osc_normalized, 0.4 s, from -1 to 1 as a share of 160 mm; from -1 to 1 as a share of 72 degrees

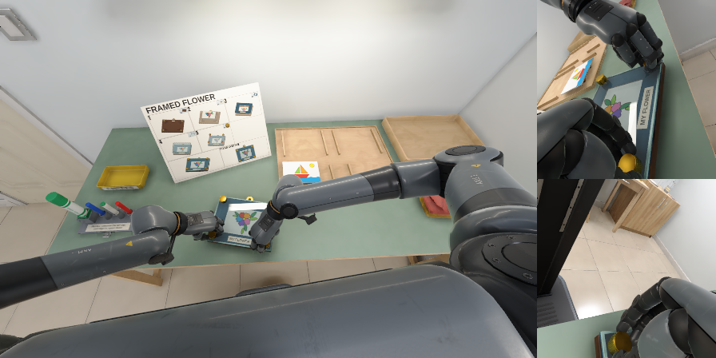R 306 -33 802, 0 0 -100, -56 83 0, 14, tips 15 32 123, 25 65 125, 6 61 122, -13 40 60. L 359 144 801, -1 0 -100, -33 94 1, 15, tips 17 -31 123, 25 -64 124, 6 -62 123, -13 -41 59. Base. Head -9 57. Camera 120 -10 1469, 54 -9 -84, -16 -99 0

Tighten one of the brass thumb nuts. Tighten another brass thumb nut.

[0.001, -0.002, 0.001, 0.002, 0.002, -0.439, 1.00, 0.009, -0.001, 0.000, 0.000, 0.000, 0.000, 0.000, 0.000, 0.000, 0.000, 0.006, -0.009, -0.002, 0.004, -0.001, 0.000, 0.003, -0.406, 1.00, 0.000, 0.000, 0.000, 0.000, 0.000, 0.000, 0.000, 0.000, 0.000, 0.000, -0.006, -0.011, 0.000, 0.000, 0.000, 0.000, 0.000]
